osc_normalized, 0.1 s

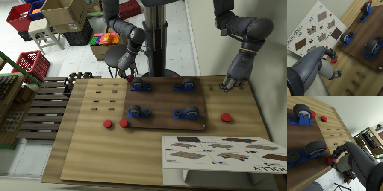R 275 -267 912, 3 0 -100, 35 -93 1, 14, tips 15 33 123, 23 61 125, 6 62 124, -10 41 66, -22 39 59. L 522 132 994, 0 -1 -100, -73 69 -1, 46, tips 16 -16 124, 24 -77 126, 6 -78 126, -10 -40 66, -21 -39 60. Camera 801 -253 1548, -51 4 -86, 25 96 -11

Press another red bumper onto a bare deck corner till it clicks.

[0.000, 0.000, 0.062, 0.000, 0.000, 0.000, 1.00, 0.006, 0.063, -0.025, -0.006, -0.031, -0.013, 0.000, -0.025, -0.013, 0.000, 0.000, -0.006, 0.000, 0.000, -0.013, 0.000, 0.000, 0.000, 0.000, 0.000, 0.000, 0.03, 0.000, 0.000, 0.000, 0.000, 0.000, 0.000, 0.000, 0.000, 0.000, 0.000, 0.000, 0.000, 0.000, 0.000, 0.000]
